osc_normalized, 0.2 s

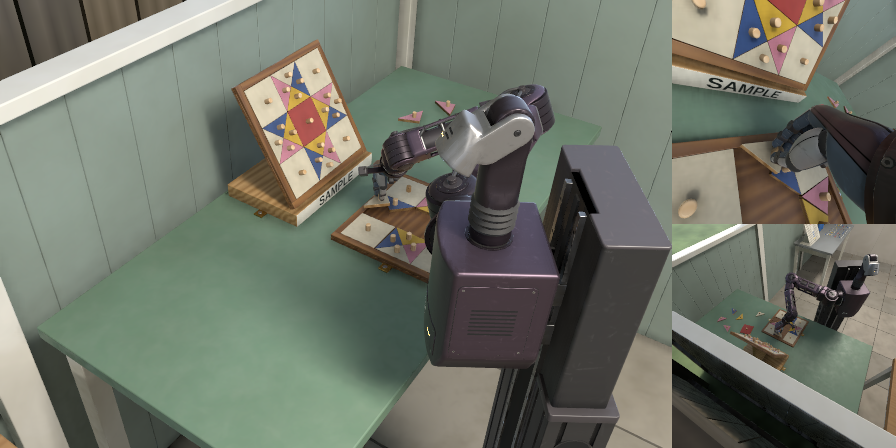R 177 -529 55, 0 0 -100, 19 -98 0, 5, tips 13 31 105, 20 48 106, 5 48 106, -8 35 50, -18 34 45. Base. Camera 254 776 1011, 2 -78 -63, -100 -3 1

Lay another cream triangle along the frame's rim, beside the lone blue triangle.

[0.000, -0.001, -0.010, 0.004, -0.003, -0.004, 1.00, 0.000, 0.000, 0.000, 0.000, 0.000, 0.000, 0.000, 0.000, 0.000, 0.000, 0.000, 0.000, 0.000, 0.000, 0.000, 0.000, 0.000, 0.000]
